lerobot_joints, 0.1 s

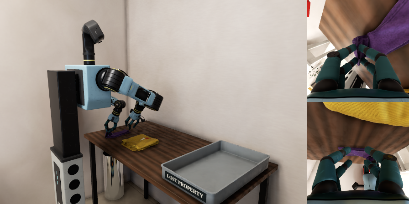R joints 62 7 -89 77 82 -57 -131, 407 140 96, -12 48 -87, -97 -26 0, 30, tips 18 -23 131, 19 23 131, -19 23 131, -19 -23 131. L joints 53 55 -90 114 -115 95 20, 290 267 56, -31 29 -90, 66 -62 -43, 1, tips 19 7 131, 19 -10 132, -19 -6 132, -19 12 131. Torso joints 809. Base. Camera -429 -1134 562, 63 76 -18, 77 -64 0
{"right_j1.pos": 61.6, "right_j2.pos": 7.3, "right_j3.pos": -89.0, "right_j4.pos": 76.9, "right_j5.pos": 81.8, "right_j6.pos": -56.9, "right_j7.pos": -130.6, "right_grip.pos": 27, "right_thumb_x.pos": 18.3, "right_thumb_y.pos": -22.9, "right_thumb_z.pos": 131.2, "right_index_x.pos": 18.6, "right_index_y.pos": 23.0, "right_index_z.pos": 131.1, "right_middle_x.pos": -18.6, "right_middle_y.pos": 22.9, "right_middle_z.pos": 131.1, "right_ring_x.pos": -18.6, "right_ring_y.pos": -22.9, "right_ring_z.pos": 131.0, "left_j1.pos": 52.5, "left_j2.pos": 55.5, "left_j3.pos": -90.3, "left_j4.pos": 113.9, "left_j5.pos": -114.6, "left_j6.pos": 95.0, "left_j7.pos": 19.6, "left_grip.pos": 1, "left_thumb_x.pos": 18.6, "left_thumb_y.pos": 7.4, "left_thumb_z.pos": 131.4, "left_index_x.pos": 18.6, "left_index_y.pos": -10.0, "left_index_z.pos": 132.2, "left_middle_x.pos": -18.6, "left_middle_y.pos": -5.6, "left_middle_z.pos": 131.8, "left_ring_x.pos": -18.6, "left_ring_y.pos": 12.4, "left_ring_z.pos": 130.9, "t1.pos": 809.3, "forward.pos": 0.0, "left.pos": 0.0, "turn_left.pos": 0.0}

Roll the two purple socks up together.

{"right_j1.pos": 61.6, "right_j2.pos": 7.3, "right_j3.pos": -89.0, "right_j4.pos": 76.9, "right_j5.pos": 81.8, "right_j6.pos": -56.9, "right_j7.pos": -130.6, "right_grip.pos": 26, "right_thumb_x.pos": 18.3, "right_thumb_y.pos": -23.2, "right_thumb_z.pos": 131.3, "right_index_x.pos": 18.6, "right_index_y.pos": 22.8, "right_index_z.pos": 131.1, "right_middle_x.pos": -18.6, "right_middle_y.pos": 22.9, "right_middle_z.pos": 131.0, "right_ring_x.pos": -18.6, "right_ring_y.pos": -23.0, "right_ring_z.pos": 131.0, "left_j1.pos": 53.2, "left_j2.pos": 48.1, "left_j3.pos": -90.3, "left_j4.pos": 104.8, "left_j5.pos": -111.0, "left_j6.pos": 100.2, "left_j7.pos": 20.9, "left_grip.pos": 0, "left_thumb_x.pos": 18.7, "left_thumb_y.pos": -4.9, "left_thumb_z.pos": 125.8, "left_index_x.pos": 18.6, "left_index_y.pos": 10.0, "left_index_z.pos": 122.2, "left_middle_x.pos": -18.6, "left_middle_y.pos": 11.6, "left_middle_z.pos": 122.6, "left_ring_x.pos": -18.6, "left_ring_y.pos": -4.7, "left_ring_z.pos": 123.2, "t1.pos": 809.3, "forward.pos": -0.1, "left.pos": 0.0, "turn_left.pos": 0.0}
